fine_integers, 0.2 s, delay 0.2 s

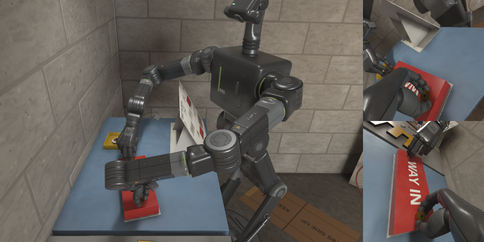R 456 -128 65, 0 0 -100, 70 71 0, 18, tips 16 30 124, 24 62 125, 7 63 125, -10 43 56, -22 42 51. L 505 118 64, -1 -1 -100, 70 72 -1, 18, tips 14 -29 124, 24 -61 125, 6 -63 124, -10 -43 56, -22 -42 51. Base. Camera 707 759 750, -42 -77 -49, -88 47 3
45581,-12778,6497,11867,29065,-52,1753,1551,3003,12412,2423,6240,12529,650,6272,12495,-1050,4317,5584,-2225,4218,5067,50482,11837,6381,-11814,-29058,148,1776,1440,-2921,12433,2420,-6078,12459,636,-6316,12420,-1000,-4296,5607,-2208,-4173,5066,0,0,0

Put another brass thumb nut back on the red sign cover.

45466,-12871,6394,13311,28400,23,267,1947,4924,11803,2172,5024,12119,530,5291,12107,-1071,4344,5577,-2174,4176,5101,50531,11660,6569,-13273,-28401,6,289,1444,-4762,11888,2177,-5164,12092,562,-5318,11969,-1016,-4277,5596,-2151,-4189,5129,-14,9,-1
